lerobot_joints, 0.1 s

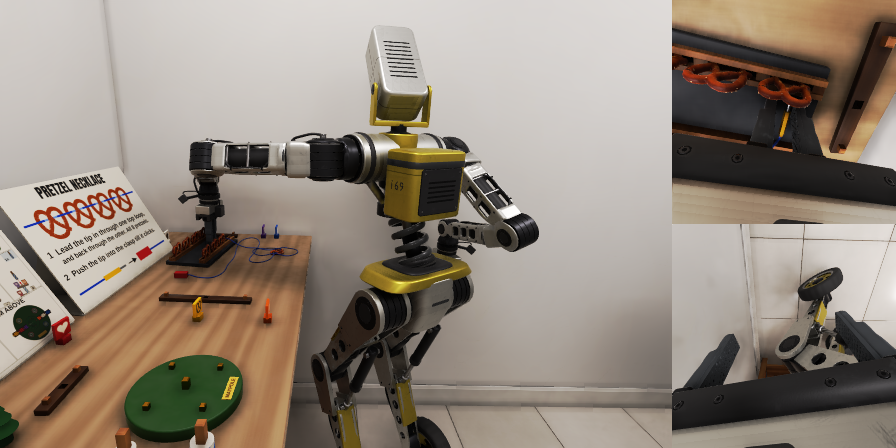R joints -57 0 19 135 15 -80 94, 80 -302 661, 0 -2 -100, -96 30 0, 110. L joints 87 50 -106 68 95 -72 -111, 525 375 805, 1 1 -100, 78 -63 0, 18. Torso joints 362. Base. Camera -709 678 1208, 80 -53 -27, -54 -84 4
{"right_j1.pos": -57.5, "right_j2.pos": 0.3, "right_j3.pos": 18.8, "right_j4.pos": 135.3, "right_j5.pos": 15.3, "right_j6.pos": -79.7, "right_j7.pos": 94.2, "right_grip.pos": 100, "left_j1.pos": 87.2, "left_j2.pos": 49.9, "left_j3.pos": -106.2, "left_j4.pos": 68.2, "left_j5.pos": 94.6, "left_j6.pos": -72.1, "left_j7.pos": -111.0, "left_grip.pos": 16, "t1.pos": 362.0, "forward.pos": 0.0, "left.pos": 0.0, "turn_left.pos": 0.0}

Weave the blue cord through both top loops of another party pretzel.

{"right_j1.pos": -57.5, "right_j2.pos": 0.3, "right_j3.pos": 18.8, "right_j4.pos": 135.3, "right_j5.pos": 15.3, "right_j6.pos": -79.7, "right_j7.pos": 94.2, "right_grip.pos": 100, "left_j1.pos": 87.7, "left_j2.pos": 51.4, "left_j3.pos": -106.3, "left_j4.pos": 73.6, "left_j5.pos": 93.4, "left_j6.pos": -72.1, "left_j7.pos": -107.1, "left_grip.pos": 16, "t1.pos": 362.0, "forward.pos": 0.0, "left.pos": 0.0, "turn_left.pos": 0.0}
